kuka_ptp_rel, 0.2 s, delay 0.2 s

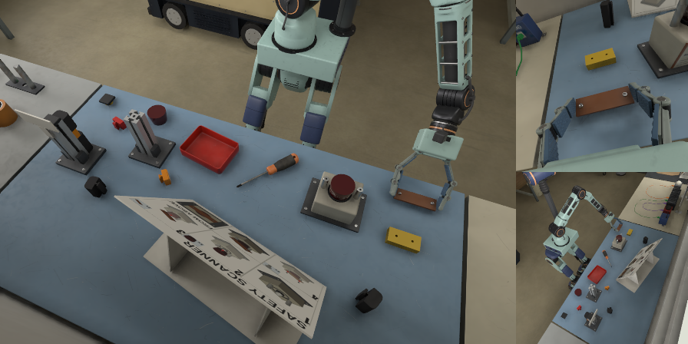R joints -73 52 -1 98 -81 46 -40, 402 487 828, 77 1 -64, 1 -100 0, 109. Torso joints 323. Base. Camera 922 234 1573, -49 -20 -84, -37 93 0

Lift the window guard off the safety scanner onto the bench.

PTP_REL {A1 0.03, A2 0.05, A3 0.02, A4 -0.07, A5 0.03, A6 0.00, A7 -0.06}
GRIP(99.3)
